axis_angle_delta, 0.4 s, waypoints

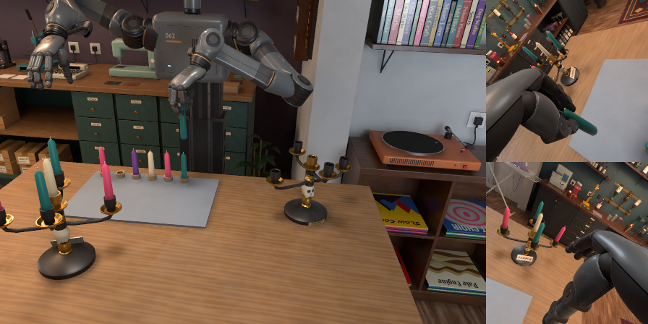R 522 -299 1254, 15 13 -98, 99 -8 14, 96, tips 17 -13 122, 29 106 123, 6 107 125, -18 107 121. L 467 56 1176, 0 -1 -100, -80 60 -1, 9, tips 17 -31 123, 24 -58 125, 6 -55 124, -14 -43 57. Camera 1568 350 1557, -89 -8 -44, -11 99 3

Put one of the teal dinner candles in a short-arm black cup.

right position: 0.0 0.0 0.0; rotation: -0.99 -0.02 -0.10 0.1
left position: 2.7 9.8 1.3; rotation: 0.25 0.05 0.97 1.1; gripper: 0.0; thumb: 0.2 -1.2 -0.3; index: -0.1 0.7 -0.3; middle: 0.0 0.5 -0.2; ring: 0.0 0.0 0.0
